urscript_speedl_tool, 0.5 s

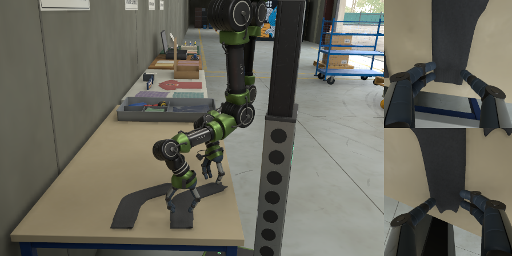R 102 685 1344, 0 100 0, -58 0 82, 45, tips 0 -32 146, 12 31 147, -12 31 146. L -26 685 1102, -7 100 0, 100 7 0, 46, tips 0 32 146, 12 -31 146, -12 -31 147. Base. Camera 1556, 1 32 95, 100 -2 0

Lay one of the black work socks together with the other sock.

speedl(in_tool([-0.002, 0.002, 0.004, 0.00, 0.00, 0.00]), a=5) # right
rq_move(162) # right
set_thumb([0.000, 0.000, 0.000]) # right
set_index([0.000, 0.000, 0.000]) # right
set_middle([0.000, 0.000, 0.000]) # right
speedl(in_tool([0.000, 0.000, 0.002, 0.00, 0.00, 0.00]), a=5) # left
rq_move(162) # left
set_thumb([0.000, 0.000, 0.000]) # left
set_index([0.000, 0.000, 0.000]) # left
set_middle([0.000, 0.000, 0.000]) # left
set_base([0.000, 0.000, 0.000])
